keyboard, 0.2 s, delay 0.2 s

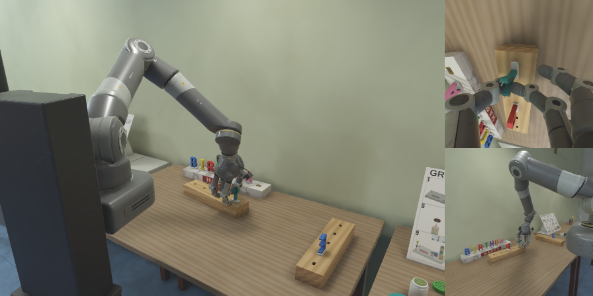R 24 583 1190, 3 95 31, -72 23 -65, 6, tips 0 -33 176, 30 39 178, 0 -4 170, -30 38 178. Camera 680, -1 32 95, 100 2 0

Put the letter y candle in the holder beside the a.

> r15 w1 x6 thumb 0 -6 1
